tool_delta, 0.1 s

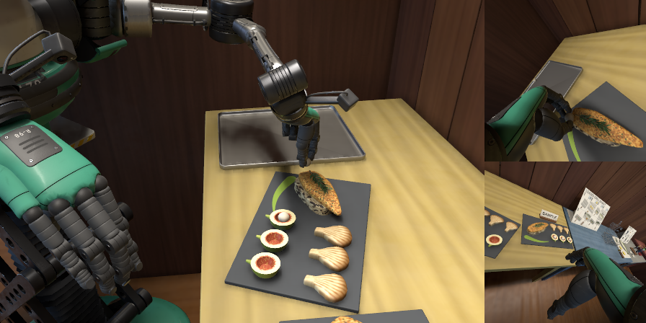R -170 278 311, 0 100 0, 85 0 -52, 96, tips 15 -12 123, 21 106 124, 4 106 125, -13 107 122, -28 104 102. L 110 417 703, 1 100 1, -39 1 -92, 11, tips 15 -33 124, 24 -60 125, 7 -58 125, -10 -43 56, -22 -42 51. Base. Camera 504, -2 51 86, 100 4 0

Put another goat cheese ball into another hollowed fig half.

R500500500 L499559500500500513489t502489497i499506498m500504498r500500500l500500500
